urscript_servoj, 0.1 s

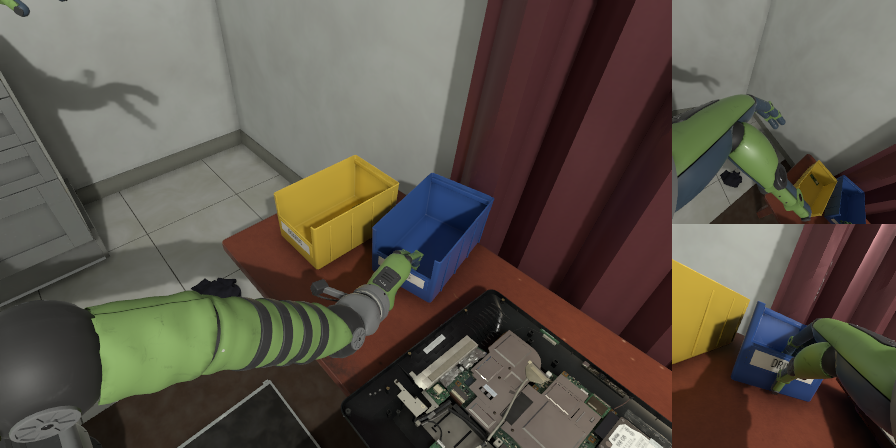R joints 10 94 -10 37 -37 -31 27, 958 -225 30, 59 22 -78, 79 4 61, 13, tips 15 29 147, 22 56 143, 6 58 143. L joints -18 2 2 133 72 -40 1, 606 177 523, 69 -43 -58, -48 -87 6, 118, tips 15 27 141, 23 -110 144, 6 -110 144. Torso joints 283. Camera 533 -563 669, 45 58 -68, 78 -63 -1
servoj([0.1787, 1.6474, -0.1803, 0.6371, -0.6529, -0.5351, 0.4694]) # right
rq_move(226) # right
set_thumb([0.015, 0.029, 0.147]) # right
set_index([0.022, 0.056, 0.143]) # right
set_middle([0.006, 0.058, 0.143]) # right
servoj([-0.3107, 0.0431, 0.0276, 2.3141, 1.2546, -0.6922, 0.0176]) # left
rq_move(0) # left
set_thumb([0.015, 0.027, 0.141]) # left
set_index([0.023, -0.110, 0.144]) # left
set_middle([0.006, -0.110, 0.144]) # left
set_torso([0.283])

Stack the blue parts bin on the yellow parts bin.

servoj([0.1790, 1.6491, -0.1803, 0.6354, -0.6510, -0.5358, 0.4679]) # right
rq_move(237) # right
set_thumb([0.015, 0.032, 0.147]) # right
set_index([0.022, 0.054, 0.143]) # right
set_middle([0.006, 0.056, 0.143]) # right
